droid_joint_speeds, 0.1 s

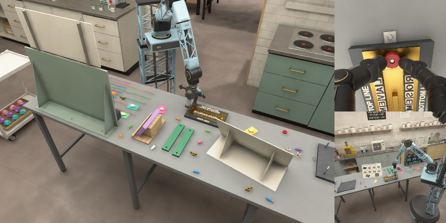R joints 5 47 9 108 -12 27 -115, 684 24 49, -1 2 -100, -60 80 2, 18, tips 0 -17 174, 30 126 155, 0 24 178, -30 126 156. Torso joints 633. Base. Camera 1905 -542 1192, -71 23 -66, 31 95 -1

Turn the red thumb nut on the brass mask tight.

[-0.31, -0.04, -0.40, 0.06, 0.68, -0.12, 1.40, 0.98, 0.000, 0.000, 0.000, 0.000, 0.000, 0.000, 0.000, 0.000, 0.000, 0.000, 0.000, 0.000, 0.000, 0.000, 0.000, 0.00]
